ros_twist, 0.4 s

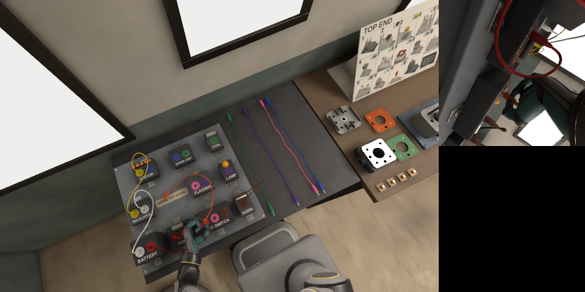R 368 197 74, 30 -90 -31, 95 32 -2, 0, tips 15 31 89, 15 48 92, 6 38 53. Base. Camera 282 130 901, 35 -11 -93, -45 -89 -6

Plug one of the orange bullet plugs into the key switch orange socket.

twist: {linear: {x: 0.002, y: 0.001, z: -0.024}, angular: {x: 0.00, y: 0.00, z: 0.00}}
gripper: {position: 0.000}
thumb: {thumb_x: 0.000, thumb_y: 0.000, thumb_z: 0.000}
index: {index_x: 0.000, index_y: 0.000, index_z: 0.000}
middle: {middle_x: 0.000, middle_y: 0.000, middle_z: 0.000}
cmd_vel: {linear: {x: 0.000, y: 0.000}, angular: {z: 0.000}}
